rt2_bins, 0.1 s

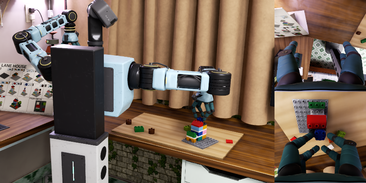R 390 -415 870, 1 2 -100, 45 89 3, 33, tips 19 -25 130, 19 25 131, -19 10 126, -19 -9 126. L 452 349 1106, 0 0 -100, 0 -100 0, 112, tips 19 66 131, 19 -66 131, -19 -66 131, -19 66 131. Base. Camera -1283 -651 1453, 91 32 -27, 33 -94 1

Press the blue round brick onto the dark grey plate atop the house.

0 139 129 134 125 122 141 161 128 129 128 128 127 128 128 130 129 128 127 129 128 128 128 128 128 128 0 128 128 128 128 128 128 128 128 128 128 128 128 128 128 128
